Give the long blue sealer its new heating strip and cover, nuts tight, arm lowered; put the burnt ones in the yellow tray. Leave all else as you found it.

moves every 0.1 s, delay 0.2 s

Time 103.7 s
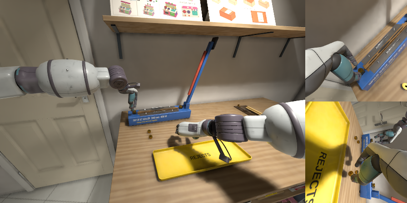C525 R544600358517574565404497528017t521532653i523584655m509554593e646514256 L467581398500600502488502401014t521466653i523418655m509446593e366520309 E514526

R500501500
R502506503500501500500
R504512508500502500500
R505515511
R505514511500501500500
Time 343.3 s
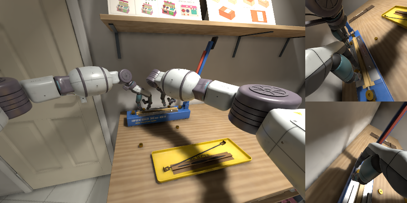C525 R525586422498598517595497531011t522536653i523580654m508555593e572535313 L485588408502600500405502469015t523470654i523422654m508446593e381532323 E514526

R503503488 L502499515t498491498i500499500
R502502487 L496499509t499491498
R501503486 L483499499
R506504490 L477499491t500501500
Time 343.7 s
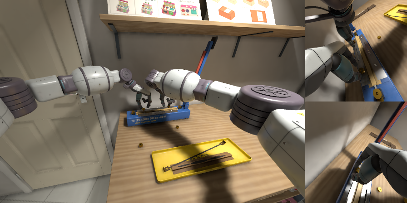C525 R525586418498598518595496531012t522536653i524582655m508555593e576535312 L485587413502600500405502470010t521464653i523420655m508446593e384532324 E514526

R517506500e513500496 L486501489t500503501
R523506508i498500501 L498503489t500504501
R516505512 L504503488
R502501512i500500501 L503503485
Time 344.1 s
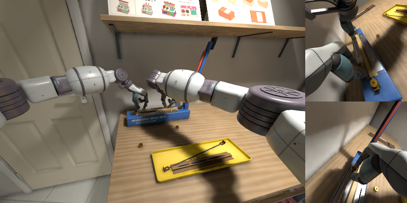C525 R531586416499598518595496531011t522536653i524579654m508555593e582535311 L478587410502600501405502469011t521463653i523417655m508446593e378532321 E514526

R498500513t503507500i500500499 L500503485i501507499
R499500515t505510499i500500499 L505503492i501510498
R501500516t506512499 L518503503i501513498
R496501511t505512498 L523503509i501512498
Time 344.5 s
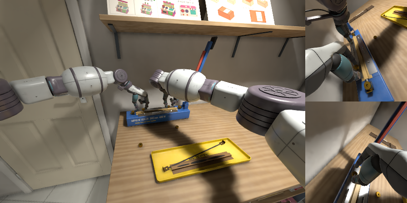C525 R531586421497598517595497531019t517528654i523580655m508555593e577535312 L480587405502600501405502469015t521464653i522412656m508446593e375531319 E514526

R483501500 L513501511i500505499e515502510
R477499491t499499500 L501499511i500498500e508505506
R486499488t498496501e501497500 L497499513t497492499i499496501
R499503488 L499500515t496491498i499496501
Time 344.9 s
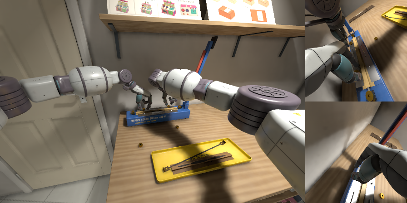C525 R527586423498598517595497531007t524540652i523580654m508555593e571536313 L485588408501600500405501469016t524471654i524424654m508446593e381532323 E514526

R504501489 L502497516t498492498
R503504487 L496500508t500493498
R501503487 L482499499t500496499i500499500
R506505490i499501501 L477499491t501501501
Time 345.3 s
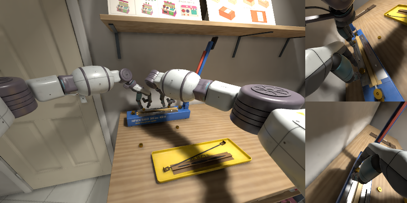C525 R525586418498598519595496531011t522537653i524580654m508555593e576535312 L484588413502600500405502470009t520463653i523420655m508446593e384532324 E514526

R518506500 L487501488t501503501
R523506508 L499502489t501503501
R516506512i498504501 L504503488e493504496
R503501512i499500500e491498503 L503503486i501504499e494503495
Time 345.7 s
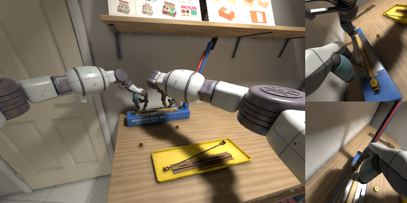C525 R531586416499598518595495531010t522536653i524579655m508555593e582536311 L479587410502600501405502469011t521463653i523417655m508446593e378532321 E514526

R498499513 L500503485t500501500i501506499
R499497515t505510499 L505503491i501510499
R501499516t507512498 L518504501i502512498
R498500510t505512498 L523504509i501511498
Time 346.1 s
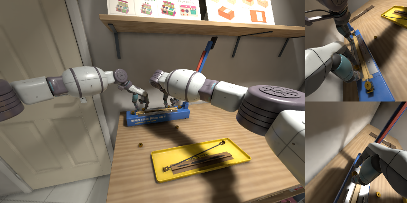C525 R531586421498598517595497531019t518528654i523580655m508555593e577535312 L480587405502600501405503469014t521464653i522413656m508446593e375532319 E514526

R491501498t502507498 L513502512i500504499
R488501487t499499500 L501499511i499498501
R493501483t498496501 L497498513t497493499i500496501
R501502487 L499499515t495491498
